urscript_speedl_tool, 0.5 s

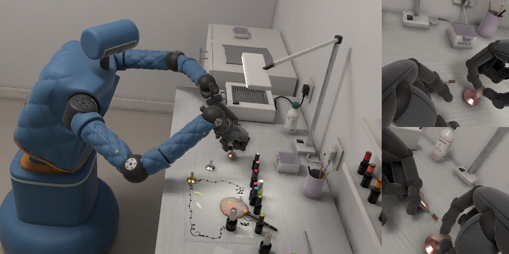R 235 901 1297, 3 99 17, 94 -9 34, 0, tips 17 34 107, 25 54 109, 6 44 65, -13 42 58. L 204 899 1372, -15 66 -73, -98 -22 0, 16, tips 17 -24 123, 26 -69 125, 6 -44 75, -13 -40 67. Camera 941, 5 53 84, 100 -9 0

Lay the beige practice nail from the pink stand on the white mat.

speedl(in_tool([0.018, -0.031, 0.002, 0.10, 0.07, -0.67]), a=5) # right
rq_move(255) # right
set_thumb([0.000, 0.000, 0.000]) # right
set_index([0.000, 0.000, 0.000]) # right
set_middle([0.000, 0.000, 0.000]) # right
set_ring([0.000, 0.000, 0.000]) # right
speedl(in_tool([0.000, 0.000, 0.000, 0.00, 0.00, 0.00]), a=5) # left
rq_move(214) # left
set_thumb([0.000, 0.000, 0.000]) # left
set_index([0.000, 0.000, 0.000]) # left
set_middle([0.000, 0.000, 0.000]) # left
set_ring([0.000, 0.000, 0.000]) # left
